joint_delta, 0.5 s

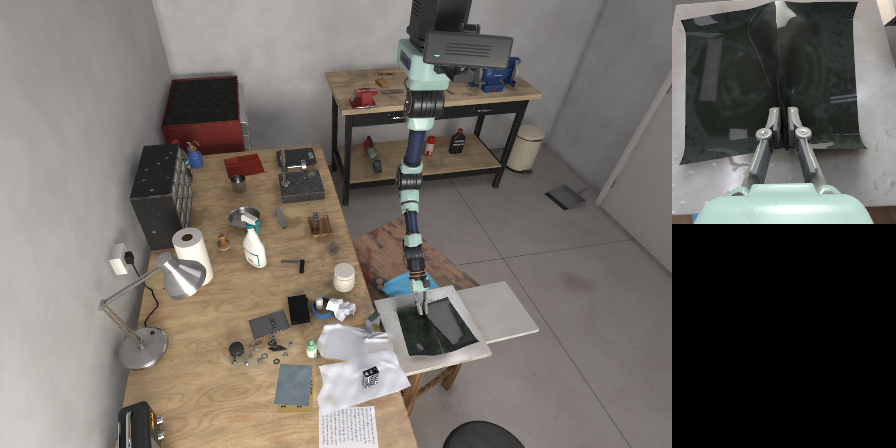R joints 7 -11 69 21 -16 153, 368 -23 -23, 69 2 -73, 2 -100 0, 10. Torso joints 591. Base. Camera 1245 -572 1334, -72 15 -68, 20 98 1

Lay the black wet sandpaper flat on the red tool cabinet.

R499494518480486521496
